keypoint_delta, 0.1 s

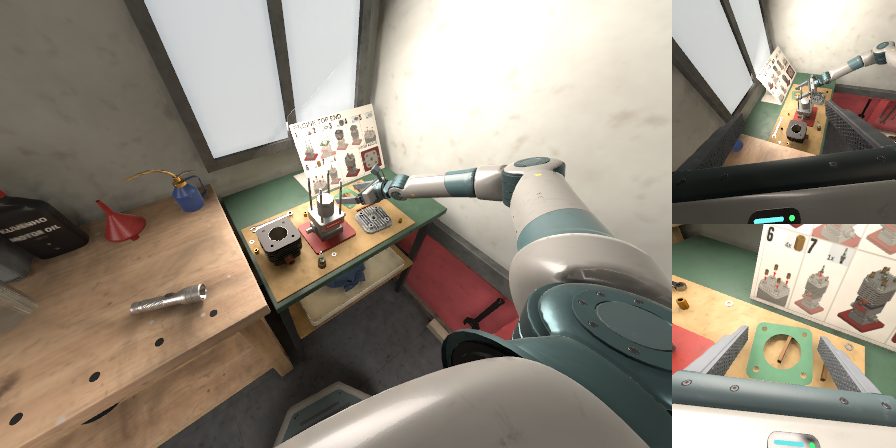R 50 606 741, -65 53 54, 63 0 77, 111. L -363 -7 230, 45 53 72, 85 1 -53, 128. Base. Head -24 47. Camera 643, 0 73 68, 100 0 0

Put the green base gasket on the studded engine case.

R497505503501501499501501499 L500500500500500500500500500 B500500500
